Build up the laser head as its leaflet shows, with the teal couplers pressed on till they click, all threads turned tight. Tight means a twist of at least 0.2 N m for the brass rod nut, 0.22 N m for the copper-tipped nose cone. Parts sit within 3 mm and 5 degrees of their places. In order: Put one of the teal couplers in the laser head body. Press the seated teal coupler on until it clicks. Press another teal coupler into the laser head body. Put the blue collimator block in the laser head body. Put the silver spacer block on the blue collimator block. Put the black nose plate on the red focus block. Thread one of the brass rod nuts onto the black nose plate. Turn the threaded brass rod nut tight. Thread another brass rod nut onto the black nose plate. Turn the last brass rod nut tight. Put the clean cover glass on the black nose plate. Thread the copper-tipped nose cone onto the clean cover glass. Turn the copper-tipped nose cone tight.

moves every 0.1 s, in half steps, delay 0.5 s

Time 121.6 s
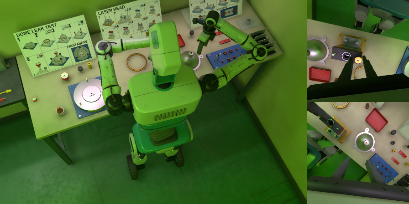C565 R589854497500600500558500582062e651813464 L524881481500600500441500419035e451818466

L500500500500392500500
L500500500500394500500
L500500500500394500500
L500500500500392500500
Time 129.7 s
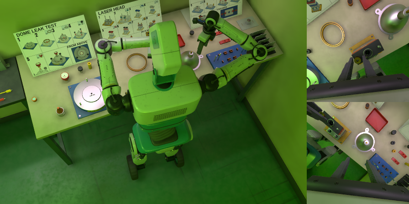C565 R589854497500600500558500582062e651813464 L525881481500600500598500518034e451814466

hold
hold
L501502501500524500500
L501502501500550500500
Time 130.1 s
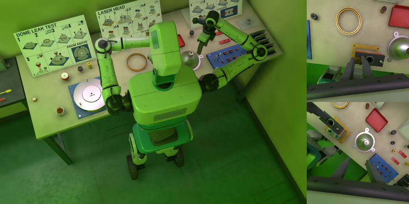C565 R589854497500600500558500582062e651813464 L524881481500600500576500565025e451812465

L501502501500572500500
L501502501500588500500
L501502501500596500500
L501502501500596500500
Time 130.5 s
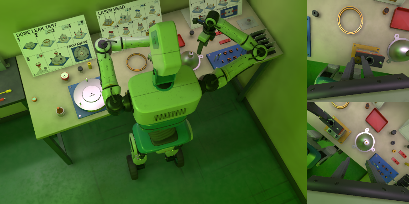C565 R589854497500600500558500582062e651813464 L524881481500600499580500560025e451813465

L501502501500596500500
L501502501500598500500
L501502501500598500500
L501502501500596500500
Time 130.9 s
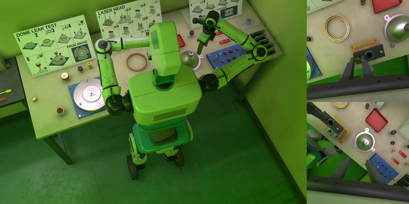C565 R589854497500600500558500582062e651813464 L524881481500600499600500504025e451814466

L501502501500596500500
L501502501500594500500
L501502501499580499500
L501502501499562499500
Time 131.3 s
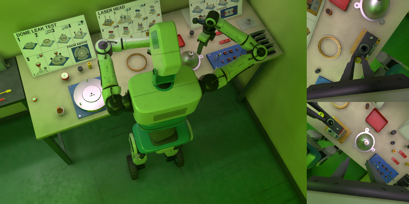C565 R589854497500600500558500582062e651813464 L524881481499600500578500437025e451816466

L501502501500536500500
hold
hold
L501502501501524499500
